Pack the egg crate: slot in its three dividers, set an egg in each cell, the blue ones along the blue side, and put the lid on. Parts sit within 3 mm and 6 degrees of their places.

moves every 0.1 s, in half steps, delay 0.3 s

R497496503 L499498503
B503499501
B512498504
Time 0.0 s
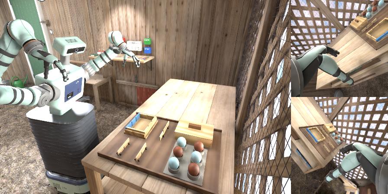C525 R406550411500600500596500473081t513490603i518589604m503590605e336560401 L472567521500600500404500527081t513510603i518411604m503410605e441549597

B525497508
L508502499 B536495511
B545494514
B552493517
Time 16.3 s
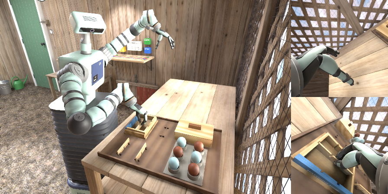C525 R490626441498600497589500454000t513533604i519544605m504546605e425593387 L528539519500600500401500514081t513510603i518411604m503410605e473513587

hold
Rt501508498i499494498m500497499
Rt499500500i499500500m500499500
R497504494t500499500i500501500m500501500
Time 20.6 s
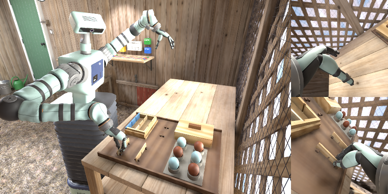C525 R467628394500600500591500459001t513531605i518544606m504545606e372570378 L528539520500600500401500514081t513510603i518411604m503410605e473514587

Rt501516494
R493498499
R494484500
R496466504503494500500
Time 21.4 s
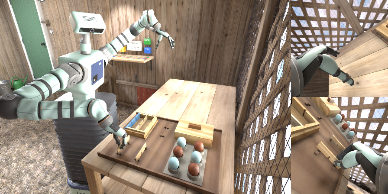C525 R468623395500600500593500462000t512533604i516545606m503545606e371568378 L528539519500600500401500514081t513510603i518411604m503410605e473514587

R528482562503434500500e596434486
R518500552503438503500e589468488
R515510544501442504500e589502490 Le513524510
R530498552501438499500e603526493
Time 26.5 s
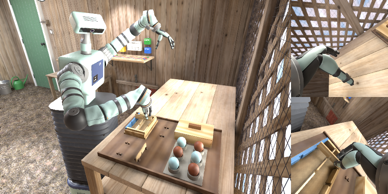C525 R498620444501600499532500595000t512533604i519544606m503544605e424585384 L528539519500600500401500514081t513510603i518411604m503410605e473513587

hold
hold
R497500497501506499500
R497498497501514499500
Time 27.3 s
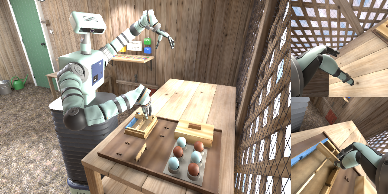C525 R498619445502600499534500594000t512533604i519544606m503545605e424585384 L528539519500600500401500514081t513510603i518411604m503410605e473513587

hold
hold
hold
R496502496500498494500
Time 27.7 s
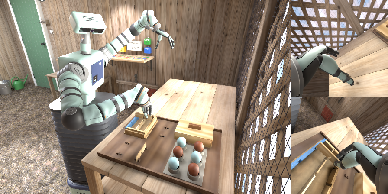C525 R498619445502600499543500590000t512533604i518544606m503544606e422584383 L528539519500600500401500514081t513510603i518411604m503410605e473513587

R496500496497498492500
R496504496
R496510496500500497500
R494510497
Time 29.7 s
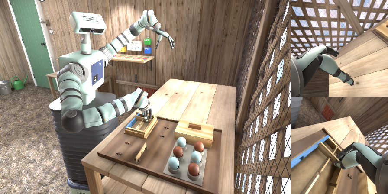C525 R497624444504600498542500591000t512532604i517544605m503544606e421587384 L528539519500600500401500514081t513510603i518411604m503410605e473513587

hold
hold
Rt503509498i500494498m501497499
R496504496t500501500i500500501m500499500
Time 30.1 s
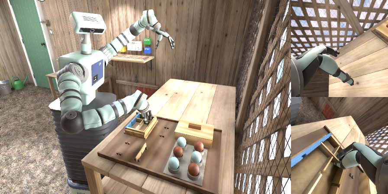C525 R497627444505600497542500591000t512532604i517544605m503544606e421589384 L528539519500600500401500514081t513510603i518411604m503410605e473513587

Rt500499500i500501500m500501500
Rt500499500i499502500m500502500
Rt500498499i500502499m500503499
R497500497t500498499i500503499
R497484497t501492500i500509500m500509500
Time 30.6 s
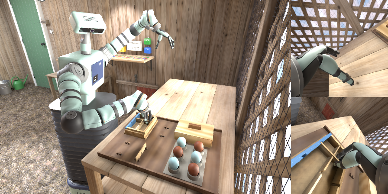C525 R497627444505600497542500591001t512531605i518545606m503545606e420589384 L528539519500600500401500514081t513510603i518411604m503410605e473513587

R496468490501502499500t501494500m500508500
R490464465501516499500t501496500
R486468438501534501500
R483484424501550501500
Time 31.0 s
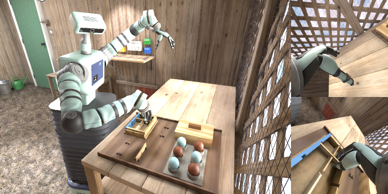C525 R497626444505600497542500591006t512529604i518547605m503547605e421588384 L528539519500600500401500514081t513510603i518411604m503410605e473513587

R483498418501560501500e476486490
R483502418503564503500
R482504417504566501500
R480504418503566500500
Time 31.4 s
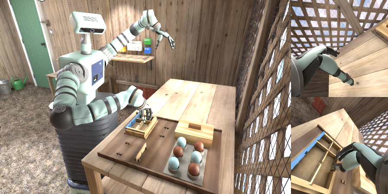C525 R496618434505600496561500579018t513524604i517555606m503555605e412579379 L528539519500600500401500514081t513510603i518411604m503410605e473513587

R479504417501566501500
R478504415501566501500
R478502415501566499500e500500500
R478504415501566499500e503512500
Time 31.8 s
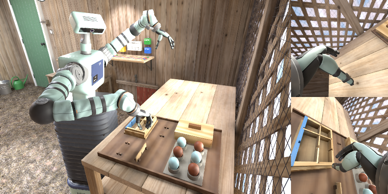C525 R493618417502600497591500541018t513524604i517555606m503555605e400570375 L528539519500600500401500514081t513510603i518411604m503410605e473513587

R476504414503566500500
R476504411503560500500
R476508414500550500500
R480516438499532499500
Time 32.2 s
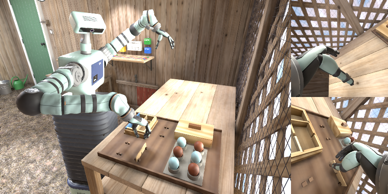C525 R490618401500600498600500493018t513524604i517555606m503555605e393562375 L528539519500600500401500514081t513510603i518411604m503410605e473513587

R485524465
R486520483
hold
hold
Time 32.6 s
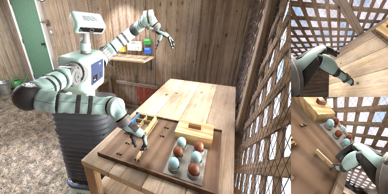C525 R488620386500600499591500459018t513524604i517555606m503555605e391558375 L528539519500600500401500514081t513510603i518411604m503410605e473513587

hold
hold
hold
R492502494
hold
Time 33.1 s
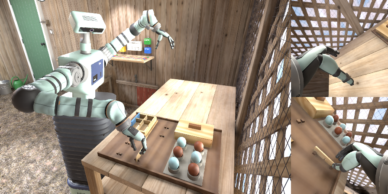C525 R487622384500600499591500459018t513524604i517555606m503555605e391559375 L528539520500600500401500514081t513510603i518411604m503410605e473513587

hold
hold
R492516491503502500500t500504500i500494500m500495500
R492530491
R493532493t500504501i500493500m500494500
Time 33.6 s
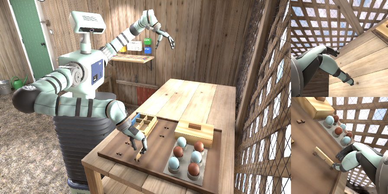C525 R488622385500600499591500459018t513524604i517555606m503555605e391560375 L528539519500600500401500514081t513510603i518411604m503410605e473513587

R494526494501500499500t500504500i500493499m500494499
R492516494t500504500i500493500m500494500
R490510493t500506500i500494500m500495500
Rm500495500
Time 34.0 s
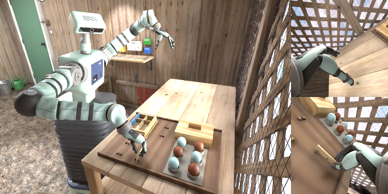C525 R488626385500600500591500458010t513527604i517549606m503550605e392564375 L528539519500600500401500514081t513510603i518411604m503410605e473513587

Rt500503499i500496498m501499499
Rt501509496i500493497m501498498
Rt501516493i499490495m501497497
Rt502518493
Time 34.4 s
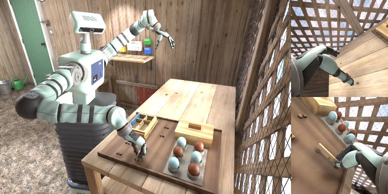C525 R488628385500600500591500459001t513530605i518544606m503544606e392566375 L528539520500600500401500514081t513510603i518411604m503410605e473513587

R492502494
R492498494m500498499
R490484493
R489468497500498500500m500498500
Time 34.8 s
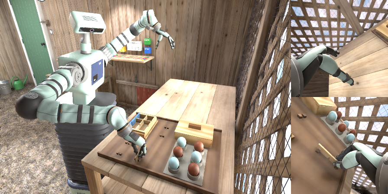C525 R488629385500600500591500459000t513530605i517541605m504543604e392566375 L528540519500600500401500514081t513510603i518411604m503410605e473513587

R489452508500480500500
R490444521501460499500
R490456533503446500500
R491470542503440500500e521534496
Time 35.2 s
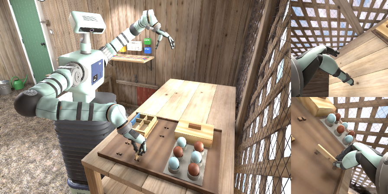C525 R488626385500600500591500459000t513530605i517541605m504543604e392562375 L528539519500600500401500514081t513510603i518411604m503410605e473513587

R494482548501438499500e528566494
R494494551501438499500
R496500555503438500500
R497500557503438500500
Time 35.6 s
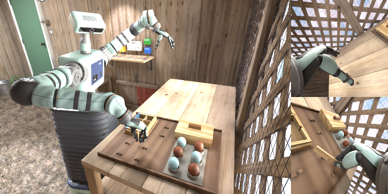C525 R489615394499600500600501496000t512530604i517541605m504544605e391554375 L528539520500600500401500514081t513510603i518411604m503410605e473513587

R498502558503438500500
R500502559503438500500
R501502558501440499500t504517493i500493497m500496498
R501504558501440499500
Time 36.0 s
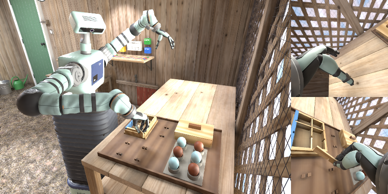C525 R490614406499600500593501537000t512530604i517541605m504544605e395564375 L528539519500600500401500514081t513510603i518411604m503410605e473513587

R501506561503444500500
R503506562503452500500
R501510550501472499500
R498514533501490499500
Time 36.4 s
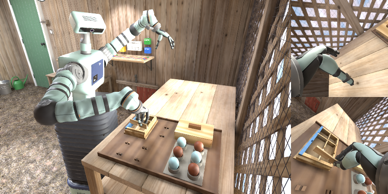C525 R492614422499600500562501579000t512531604i518541605m504544605e406575377 L528539519500600500401500514081t513510603i518411604m503410605e473513587

R496514513
R494512500
hold
R494506494t505517494
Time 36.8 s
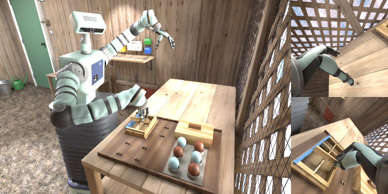C525 R493615434499600500541500591000t513531604i519541605m504544605e415580380 L528540520500600500401500514081t513510603i518411604m503410605e473513587

hold
hold
hold
hold
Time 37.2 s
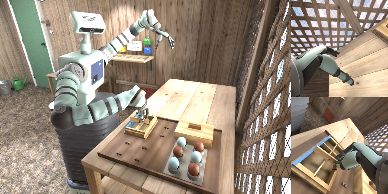C525 R493617434500600500541500591000t513530604i519541605m504544605e415581380 L528539519500600500401500514081t513510603i518411604m503410605e473513587

hold
R496504493
R494504491
R494502494
hold
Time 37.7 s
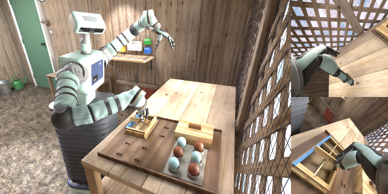C525 R493617434500600500541500591000t513530605i519541605m504544605e415581380 L528539519500600500401500514081t513510603i518411604m503410605e473513587

hold
R494504494500508497500
R494506494499518496500
R493508496499520496500
R493506496499518496500
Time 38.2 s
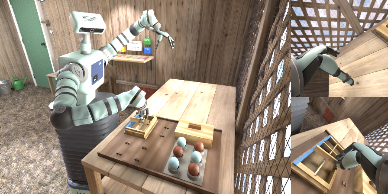C525 R493617434500600500541500591000t513530605i519541605m504544605e415581380 L528539519500600500401500514081t513510603i518411604m503410605e473513587

R494506494500512497500
R496506496t505518493
R496506496
hold
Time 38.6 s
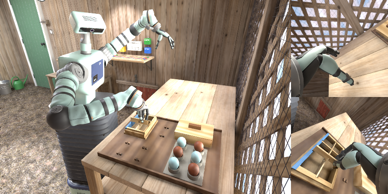C525 R493618434502600498551500586000t513530605i519541605m504544605e412580379 L528539519500600500401500514081t513510603i518411604m503410605e473513587

hold
hold
R494500494499500496500
R494498494497498492500
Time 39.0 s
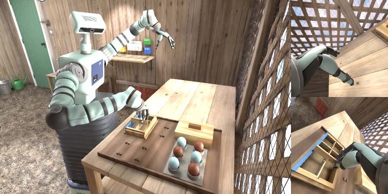C525 R493618434503600498554500584000t514530605i519541605m504544605e411581379 L528539519500600500401500514081t513510603i518411604m503410605e473513587

R494502494499498493500
R494508494
R494510494
R493510496
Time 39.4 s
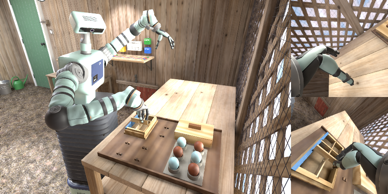C525 R493618434505600497554500584000t514531605i519541605m504544605e410580378 L528539519500600500401500514081t513510603i518411604m503410605e473513587

R496512496504500504500
R497512494506500509500
R497510494
R497508494501502504500
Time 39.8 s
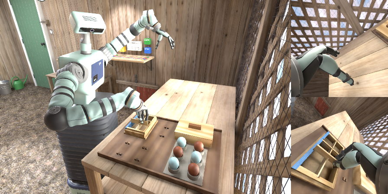C525 R492619434507600497553499585000t514531604i519541605m504544605e410581379 L528539519500600500401500514081t513510603i518411604m503410605e473513587

hold
hold
R494510494500500497500
R494518494
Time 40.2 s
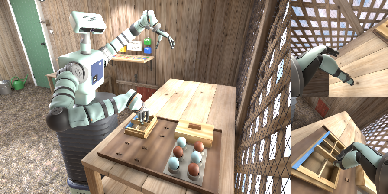C525 R493621434502600499553500585000t514531604i519541605m504544605e411582379 L528539519500600500401500514081t513510603i518411604m503410605e473513587

R496522496
R496522496500498497500
R496518496
R496512496
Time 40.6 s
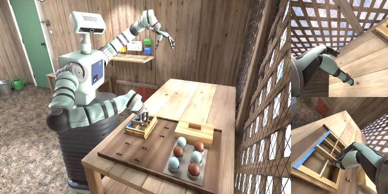C525 R493623433502600498553500585000t514531604i519541605m504544605e411583379 L528539520500600500401500514081t513510603i518411604m503410605e473513587

hold
hold
hold
R496504496t502509497i499496499m500498499
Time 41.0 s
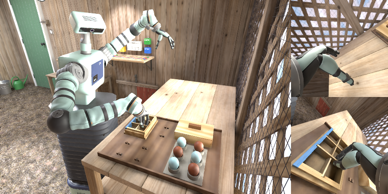C525 R493626433503600498552500585000t514531604i519541605m504544605e411585380 L528539519500600500401500514081t513510603i518411604m503410605e473513587

R496506496t501500500i500501500m500499500
Rt500499500m500501500
Rt500498500i500501500m500502500
Rt500498500i500502501m500503500
R494500494t500498500i500503501m500503500
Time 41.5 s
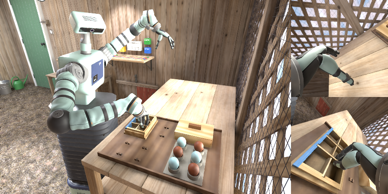C525 R493626433503600498552500585001t514530605i519542606m504544605e411585380 L528539519500600500401500514081t513510603i518411604m503410605e473513587

R494488494t500493500i499511500m500508500
R500472492500502500500t500488500i499516500m500513500
R516454479500508500500t499484500i499519499m500515500
R535442465503516500500t499482500i500520499m500517500
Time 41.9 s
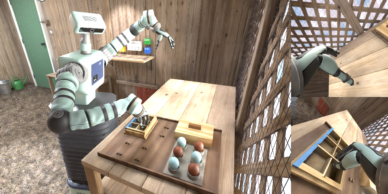C525 R493626433503600498553500585006t514527605i519545606m504547605e411585380 L528539519500600500401500514081t513510603i518411604m503410605e473513587

R555454448507528499500t499488500m500513500
R572476434506540497500t500494499
R579492427506544497500t500499500m500504500
R581500425506544497500
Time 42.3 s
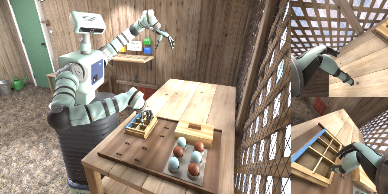C525 R497616430503600498558500582039t513512605i518564606m504563605e413580379 L527539520500600500401500514081t513510603i518411604m503410605e473513587

R581504428506546494500
R579504430504544493500
R571506435501536496500
R561510445501528496500
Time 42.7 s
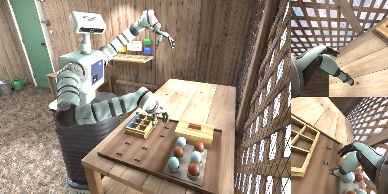C525 R515613415504600502580496560052t512506605i518572606m504571605e421579381 L528539519500600500401500514081t513510603i518411604m503410605e473513587

R543512461500516497500
R526514475
R509512486
hold
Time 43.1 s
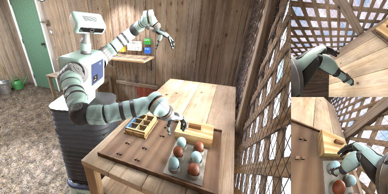C525 R532613402507600504593492537052t512507605i518572605m504572605e431581386 L528539519500600500401500514081t513510603i518411604m503410605e473513587

hold
hold
R496504499
hold
